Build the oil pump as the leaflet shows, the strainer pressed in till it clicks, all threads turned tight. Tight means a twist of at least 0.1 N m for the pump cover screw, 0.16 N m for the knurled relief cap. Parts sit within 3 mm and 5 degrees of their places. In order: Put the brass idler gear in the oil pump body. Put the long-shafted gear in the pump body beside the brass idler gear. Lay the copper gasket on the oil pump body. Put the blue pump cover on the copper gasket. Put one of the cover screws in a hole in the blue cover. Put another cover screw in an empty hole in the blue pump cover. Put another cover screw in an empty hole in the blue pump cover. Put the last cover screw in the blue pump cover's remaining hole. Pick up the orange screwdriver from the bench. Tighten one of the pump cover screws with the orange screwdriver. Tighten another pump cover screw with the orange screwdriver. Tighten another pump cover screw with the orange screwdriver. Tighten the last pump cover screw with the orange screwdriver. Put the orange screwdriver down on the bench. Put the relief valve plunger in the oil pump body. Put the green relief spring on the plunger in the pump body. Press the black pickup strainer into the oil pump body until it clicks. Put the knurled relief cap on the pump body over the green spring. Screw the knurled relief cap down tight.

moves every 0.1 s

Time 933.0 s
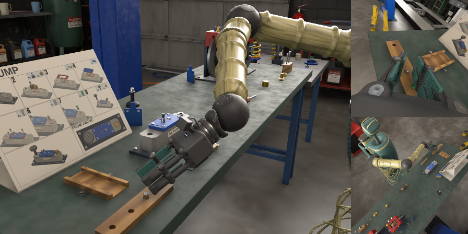C521 R486596411422553466460500591026e555527542

R499501500
hold
hold
R497505499
R495508498500501500500
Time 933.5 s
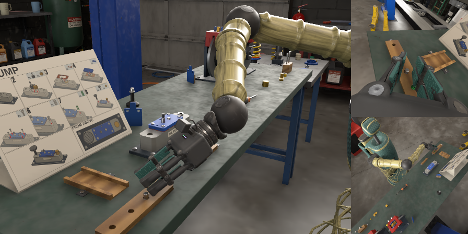C521 R485597411422553466460500591026e555528542

R494509497
R495508498
hold
R500501500
hold
R500500499500500500474
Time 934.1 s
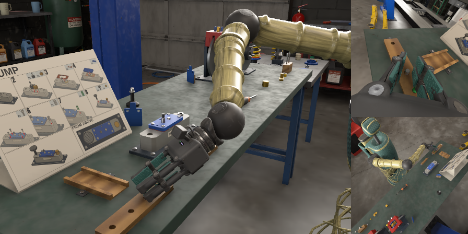C521 R483600410422553466460500592026e554531541

hold
hold
R500499500
hold
hold
hold
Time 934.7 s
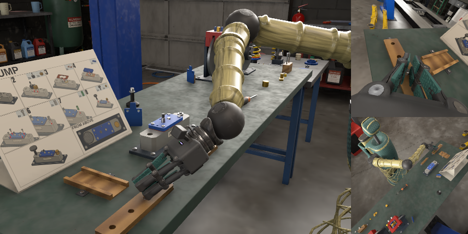C521 R483600410422553466460500592011e554531541

R500496500
R500493500
R501491500
R501490501
R501486507
